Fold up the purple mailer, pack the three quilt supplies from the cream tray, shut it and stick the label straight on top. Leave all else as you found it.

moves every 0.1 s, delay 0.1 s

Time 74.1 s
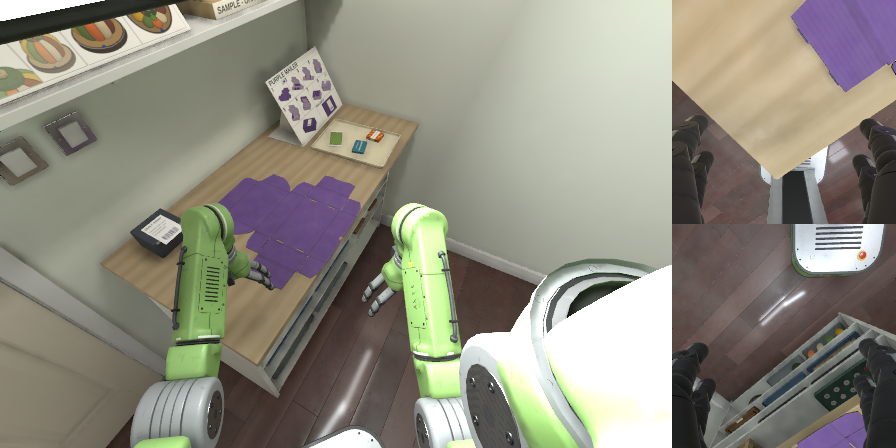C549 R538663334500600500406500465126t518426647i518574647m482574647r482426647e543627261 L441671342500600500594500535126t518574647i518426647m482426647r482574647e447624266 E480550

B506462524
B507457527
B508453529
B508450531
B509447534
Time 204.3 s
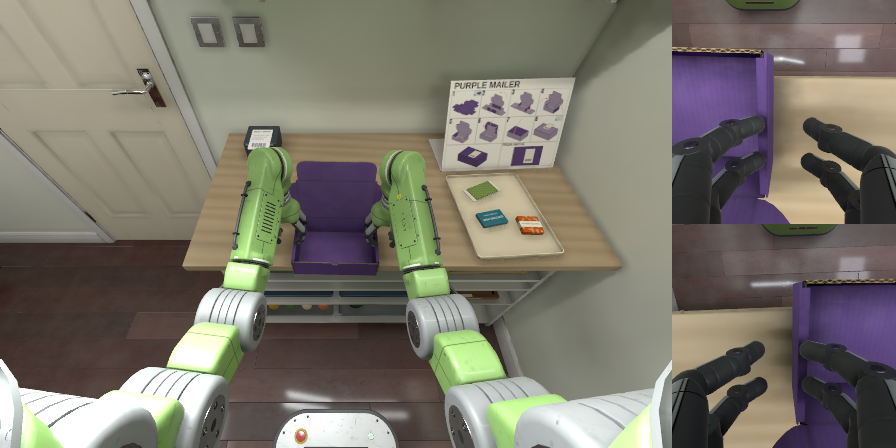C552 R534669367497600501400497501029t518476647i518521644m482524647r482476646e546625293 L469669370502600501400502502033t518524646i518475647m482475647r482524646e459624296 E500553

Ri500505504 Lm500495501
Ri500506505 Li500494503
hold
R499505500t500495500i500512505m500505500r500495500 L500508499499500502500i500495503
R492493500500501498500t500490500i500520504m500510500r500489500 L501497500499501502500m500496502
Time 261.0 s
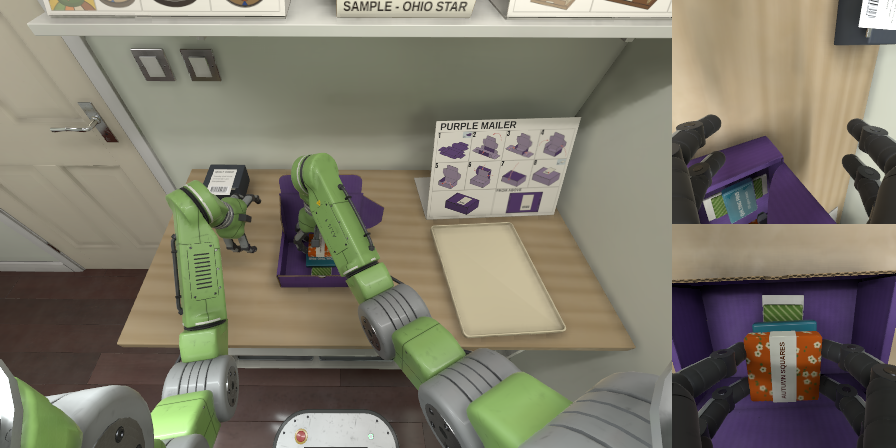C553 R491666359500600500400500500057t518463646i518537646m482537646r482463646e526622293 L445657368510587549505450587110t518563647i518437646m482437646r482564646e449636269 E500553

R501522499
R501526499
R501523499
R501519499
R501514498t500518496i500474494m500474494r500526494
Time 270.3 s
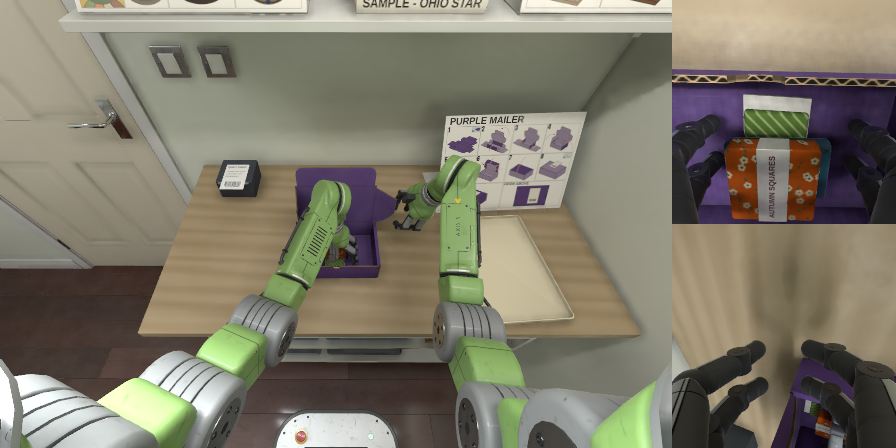C553 R547666384474591533500534406030t519477647i518523647m482523646r482477646e556628289 L499688363500600500400500500111t518564646i518437646m482437646r482566646e471628291 E500553

R490501486503501498500 Li500500501m500500501
R493501484504501498500 L498513496r500497501
R491500483505501498500 Lt500499501r500496501
R487499485505501498500
R483498489505501497500
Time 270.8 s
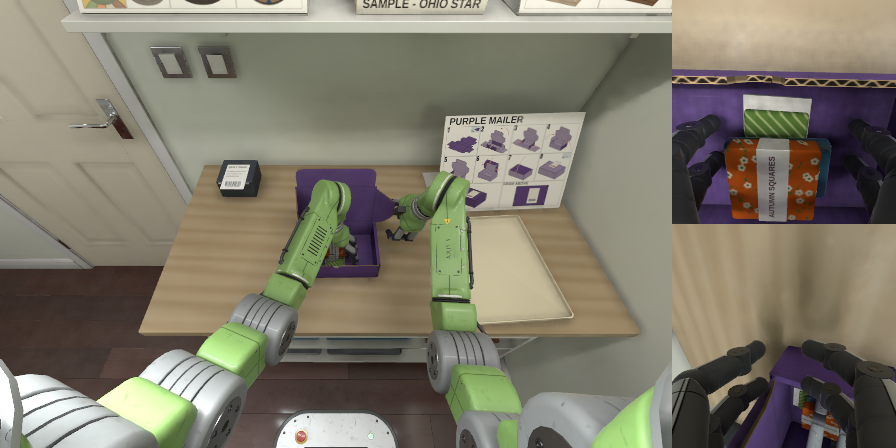C553 R542666376477589539500540408030t519477647i518523647m482523646r482477646e553633279 L499688364501600500400501500111t518564646i518437646m482437647r482565646e471628292 E500553

R481496493506501497500 Lt501499500r500495501
R480495498506501498500
R479494503505501498500
R480494507504501498500 Lr500495502
R481495510504501498500r500499501 L498513496t500498501r500494502
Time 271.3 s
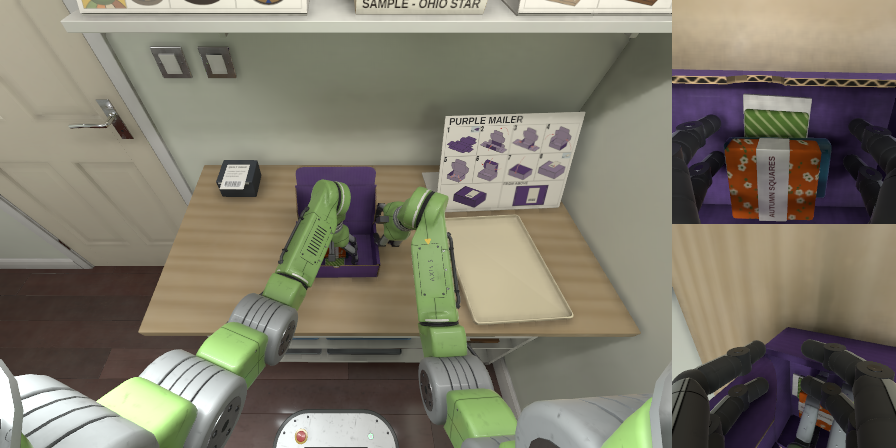C553 R533664374483586549500549413030t519477647i518523647m482523646r482478646e549636271 L499688364501600500400501500111t519564646i518437647m482437647r482565646e471628293 E500553

R482497513504500499500
R483499515503500499500r500498501
R486501518r500497501 Lr500494502
R489504518
R493504515r500496501 Lr500493502
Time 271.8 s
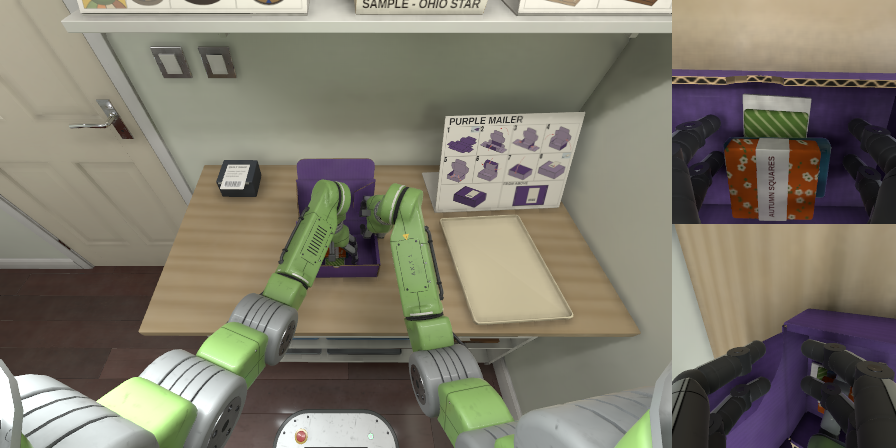C552 R524663381485583554500554416030t519477647i518523647m482523646r482479647e546635275 L499688364500600501400500500111t519563646i518437647m482436647r482564646e471628293 E500553

R496504511
R498503507r500495501
Rt499497501r500494501 Lm500501500
hold
Rt499496501r500493501
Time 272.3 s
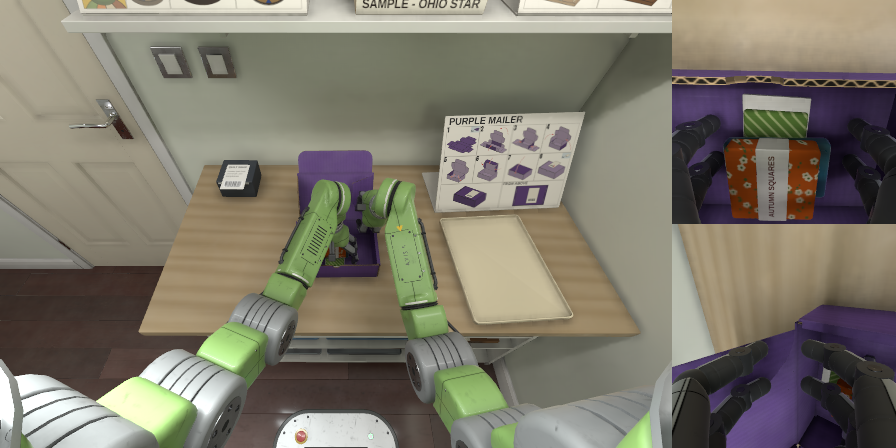C552 R522664385485583554500554416028t518479646i518523647m482523646r482479646e545634279 L499688364500600501400500499111t519563647i518436646m482436647r482564647e471628293 E500553

Li500500501m500501500r500492502
Rr500493502
Rt500495501r500493502
Rr500493502
Rr500493502
Rt500495501 Li500501501
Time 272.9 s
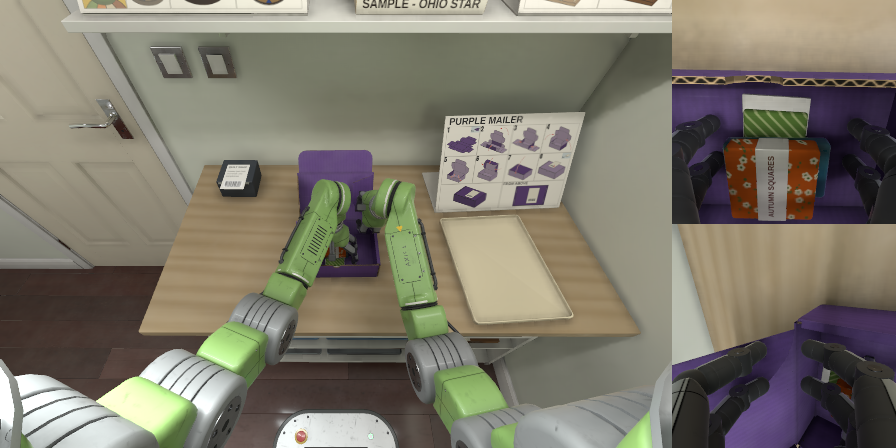C552 R522664385485583554500554416029t518478646i518523647m482523646r482478646e545634279 L499688364500600501400500499111t519563647i518436647m482437647r482564647e471628293 E500553

Rr500493501
hold
Rt500496502r500493501 Lr500492502
hold
Rr500493502 Lr500491502
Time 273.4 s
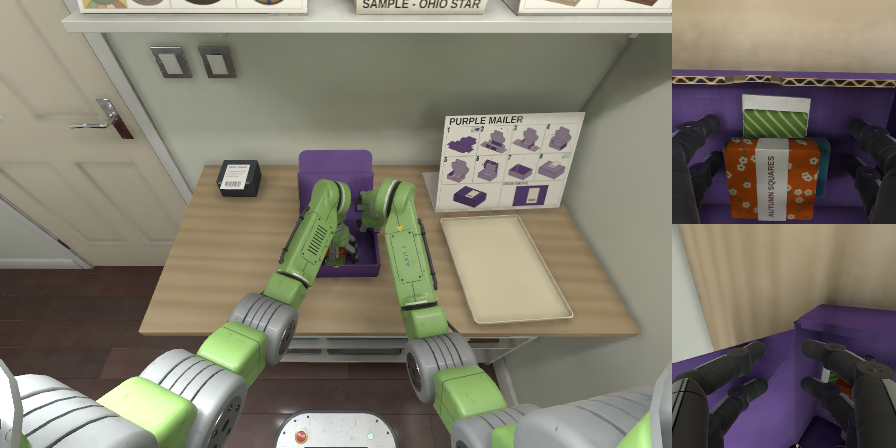C552 R522664385485583554500554416030t518477647i518523647m482523646r482476646e545634279 L499688364500600501400500499111t519563647i518436647m482437647r482564647e471628293 E500553

hold
Rr500494502
hold
Rr500495501 Lr500491501
Li500502500
R500501500
R503501488t500496500r500496501 Lt500500501m500499500
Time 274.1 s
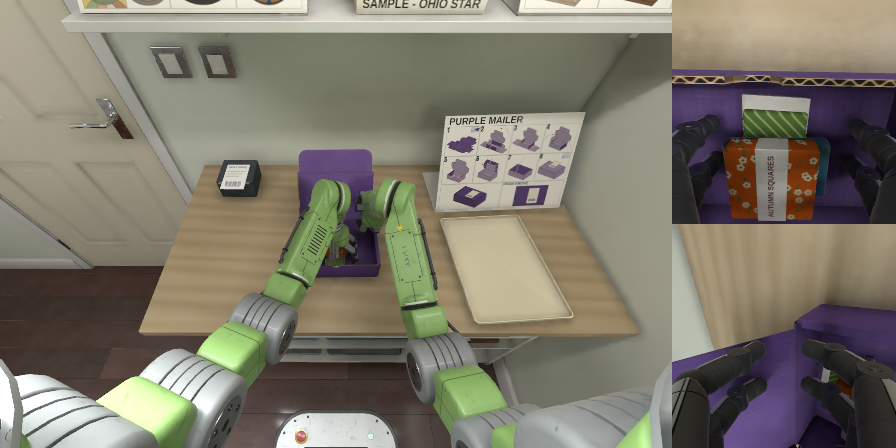C552 R522664385485583554500554416030t518477647i518523647m482523646r482476647e545634279 L499688364500600500400500499111t519563647i518436646m482437646r482563646e471628293 E500553

R507501474500499500500 Li500502501m500500501r500492502
R511500468498499500500t501499500
R513499467496499500500t500503500r500499501 Li500502501
R516498471495500500500t500503499r500501500 Lm500499500
R520497475494500500500t500503499 L498510496t500499500i500502501r500494502
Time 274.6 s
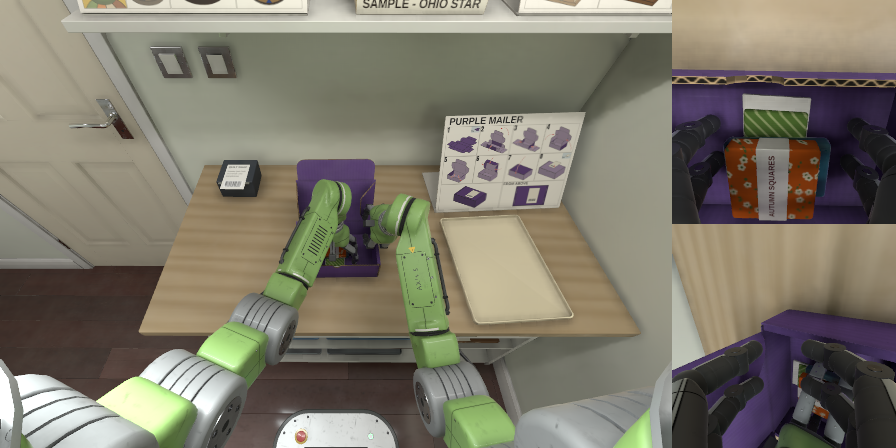C552 R527664370484584551501552415032t519475647i518523647m482523646r482472648e548637268 L499688364500600501400500500111t519563647i518436647m482437647r482562647e471628293 E500553

R527496481493499501500r500504499 L498492495499500500500
R531493486493498502500 L498471495
R527476488494500500500 L498453497t500501499i500501500r500501500
R520459490495501498500t500497500i500503500m500503500r500498499 L494451493500499500500i500499500r500506499
R509453497497501497500t500491500i500509500m500509500r500492500 L483459487500500500500
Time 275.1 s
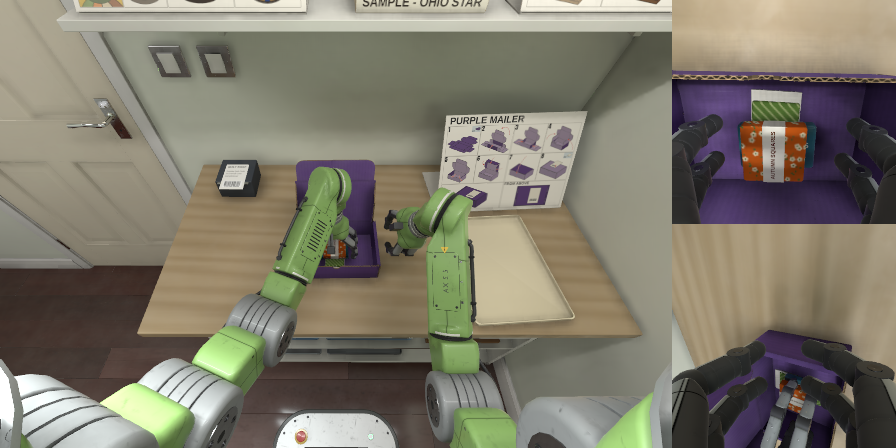C553 R540656360483589542501543410030t519477646i518523647m482523646r482476647e551636263 L498674361500600500400500499108t519563647i518438647m482436647r482558648e470626290 E500553

R497455505497502496500t500486500i500514500m500514500r500487500 L472471482499503500500i500499499r500504499
R483457514497502495500m500512500r500488500 L466483483499507499500i500499499r500502499
R474460521498502496500 L464492486500513498500
R471461523499502496500 L467497492501520497500
R471461523499502496500t500499500 L471497496501525497500
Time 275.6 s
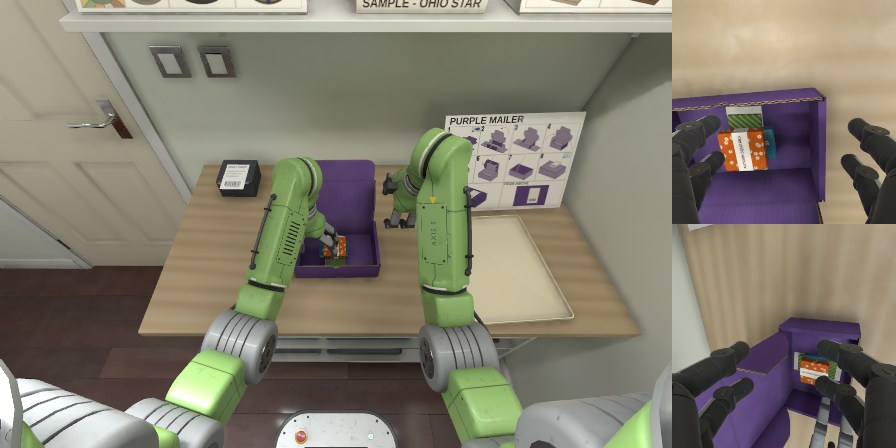C553 R535633368491592539501539408058t519463646i518537647m482537647r482463647e548623279 L483663354503600501401503514110t519563646i518437646m482436647r482563647e464626284 E500553

R472461522499501496500i500501500 L473498498502527496500
R473462521500501496500 L474499499502527496500
R478469516500501497500 L474498499502527496500
R484477511500501498500 L475498499502528495500t500496500i500503500m500502500r500498500
R492488505 L477499500503528495500t500491500i500509500m500508500r500492500
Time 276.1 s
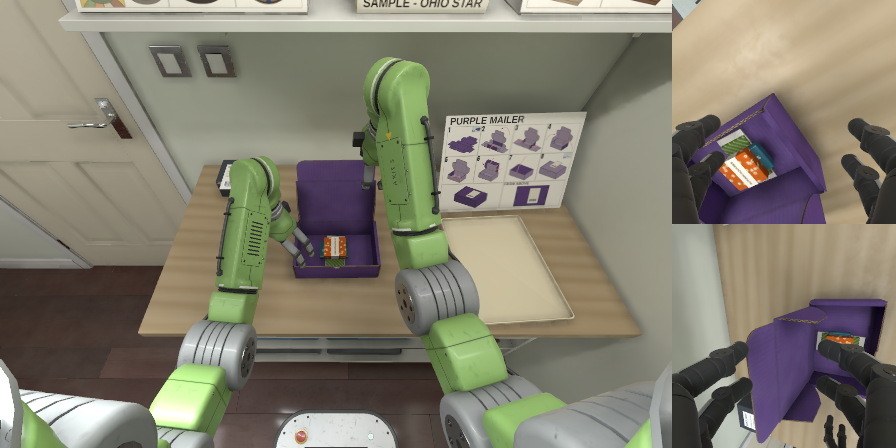C553 R521615378498593537501537407059t519462646i518538647m482538647r482462647e539604295 L469663354512599501421509561110t519563646i518437646m482436647r482563647e456625280 E500553

L480499503504527495500t500488500i500513500m500512500r500488500
Re500503501 L488502507505526495500t500491500i500512500m500512500r500488500e492492506
L496504512506526494500t500494500i500506500m500505500r500495500
L500505515507526493500t500496500i500503500m500505500r500496500
L502506516508526493500t500498501i500515500m500514500r500486500
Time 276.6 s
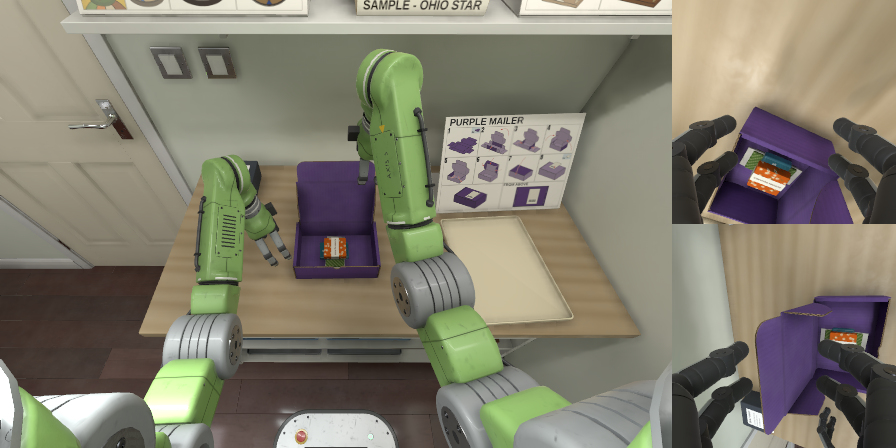C553 R520613380499593537501537407059t519462646i518538647m482538647r482462647e537603298 L462665359524597501462509592083t519550646i518450646m482449647r482550647e451622282 E500553

L506507515507524494500t500504500i500501500m500502500r500498500
R500499499 L510509512506520494500t500499500
L514510507505513496500t500499500m500495500
L516509503503506498500
L511504500
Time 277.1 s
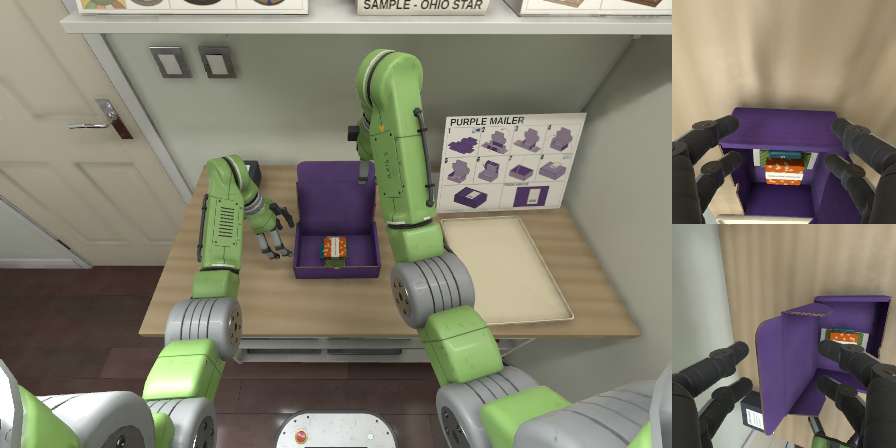C553 R520613380499593537501537407059t519462646i518538647m482538647r482462647e537603297 L467670365534594500498501600080t519549647i518452646m482452647r482547647e450621288 E500553

hold
hold
L500500499
hold
hold
